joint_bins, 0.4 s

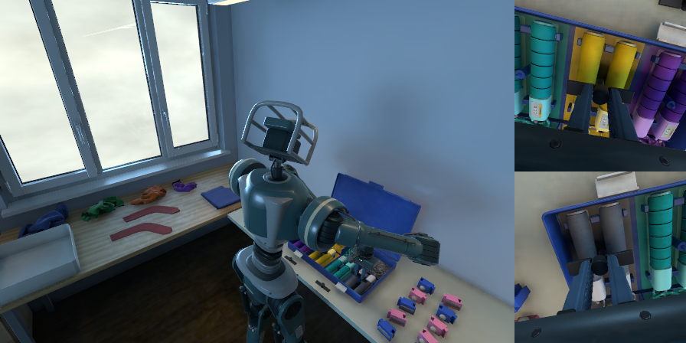R joints 75 48 -117 108 65 -58 68, 368 -219 90, 1 0 -100, -3 100 0, 19. L joints 74 12 -115 92 72 -64 88, 369 13 89, -1 1 -100, 0 100 1, 19. Torso joints 502. Base. Camera -546 -633 1064, 55 71 -44, 79 -61 -1

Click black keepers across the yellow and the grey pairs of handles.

128 122 132 117 136 127 122 0 128 128 131 118 133 128 117 0 128 128 128 128
